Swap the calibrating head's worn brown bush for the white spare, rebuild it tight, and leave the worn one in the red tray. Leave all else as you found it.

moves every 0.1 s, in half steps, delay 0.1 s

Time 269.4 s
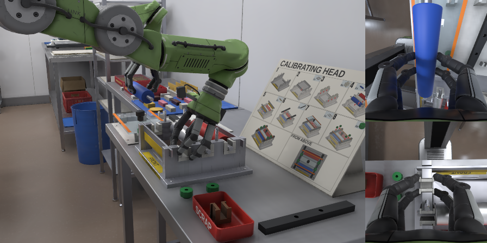C516 R499580462454587481461500592024t518481646i518522647m482521646r482480646e463507435 L461561558481598492590521537036t519526646i518474646m482474646r482526645e410503519

Rt500514495i500481493m500484495r500515495 Li498549470m498549470r498452471
Rt500512496i500483494m500486496r500513496 Li498549470m498549470r498452471
Rt500510497i500486496m500489497r500510497 Li498549470m498549470r498452471
Rt500503499i500495499m500496499r500504499 Li498549470m498549470r498452471
Rt500499500i500501500m500501500r500499500 Li498549470m498549470r498452471
R498498498t500499500i500501500m500501500r500499500 Li498549470m498549470r498452471
Rt500498500i500502500m500502500r500498500 Li498549470m498549470r498452471
Rt500498500i500502500m500502500r500498500 Li498549470m498549470r498452471
Rt500494500i500505500m500506500r500494500 Li498549470m498549470r498452471
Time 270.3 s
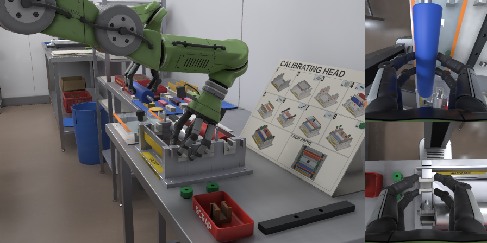C516 R499580462454587481461500592029t518478647i518524647m482524647r482478647e463507435 L461561558481598492590521537036t519526646i518474646m482474646r482526645e410503519

Rm500504500 Li498549470m498549470r498452471
Li498549470m498549470r498452471
Li498549470m498549470r498452471
Rt500499500 Li498549470m498549470r498452471
R500496498 Li498549470m498549470r498452471
